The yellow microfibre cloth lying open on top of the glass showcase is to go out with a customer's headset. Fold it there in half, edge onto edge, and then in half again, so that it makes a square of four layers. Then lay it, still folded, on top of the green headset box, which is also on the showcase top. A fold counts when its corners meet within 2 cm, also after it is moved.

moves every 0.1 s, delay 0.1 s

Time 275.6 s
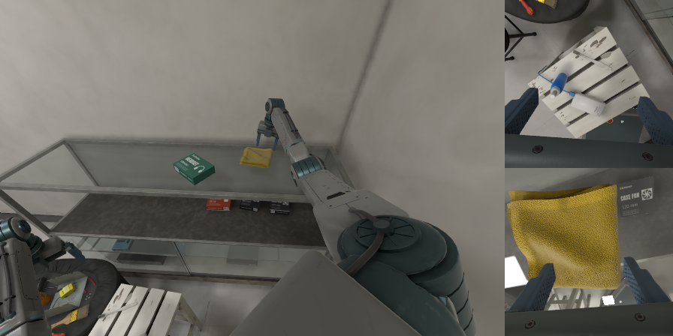C539 R519626453485599504596515478076e549597366 L346659313500600500574500567110e405625247

hold
hold
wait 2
R500498499
hold
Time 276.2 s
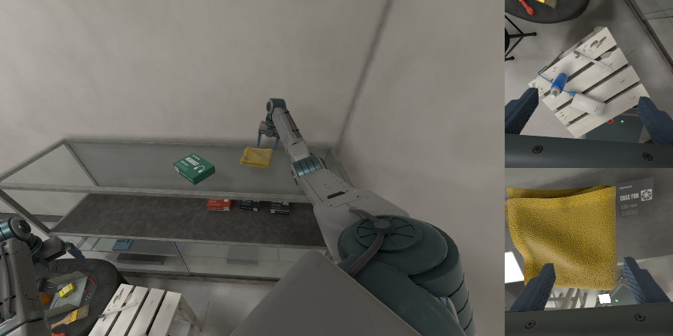C539 R520626453485599503597515480076e549596366 L346659313500600500574500567110e405625247

hold
hold
R500505499
R500512501
R501522502
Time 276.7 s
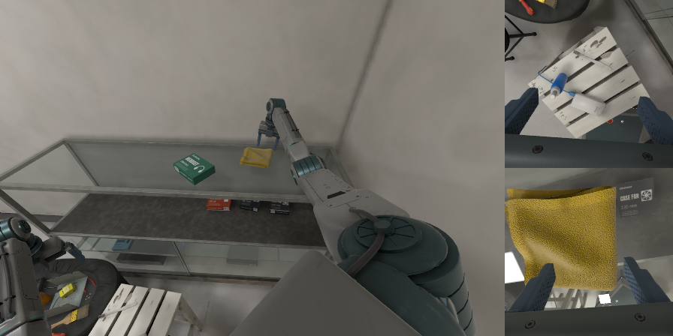C539 R520627453485599503597515480076e549596366 L346659313500600500574500567110e405625247

R501528503500500499500
R500532502
R500533500
R500528498
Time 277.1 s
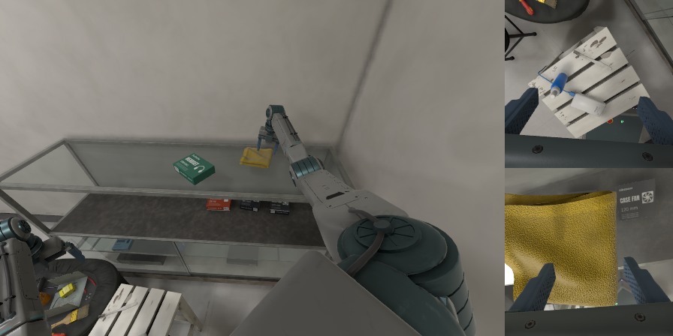C539 R520636455486599503597515480076e547597365 L346659313500600500574500567110e405625247

R501521497
R500511498
hold
R500500498
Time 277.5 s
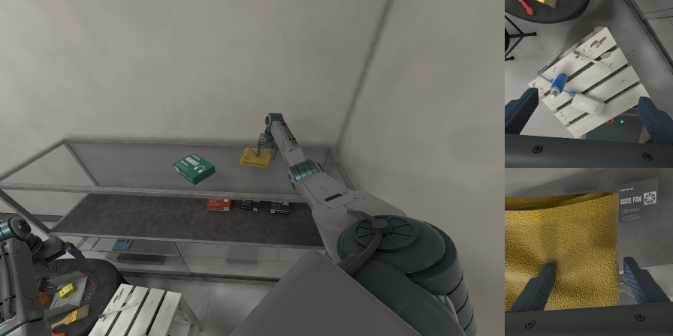C539 R520645455486599503597514480076e547599364 L346659313500600500574500567110e405625247

hold
hold
R501499498500500500460
R501499498500500500460
R500499498500500500460
